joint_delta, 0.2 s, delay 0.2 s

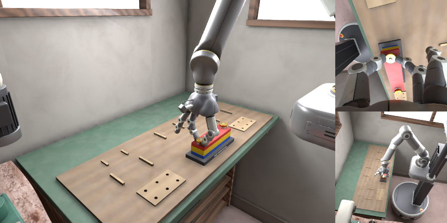R joints -11 33 9 129 -21 22 36, 440 135 100, 0 0 -100, 99 -14 0, 22, tips 0 -25 175, 30 99 175, 0 20 177, -30 95 176. Torso joints 825. Base. Camera -1 708 516, 67 -62 -40, -68 -73 0

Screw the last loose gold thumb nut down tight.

R399494389502686495829485t500518493i500500500m500472487r500500500 B500500500
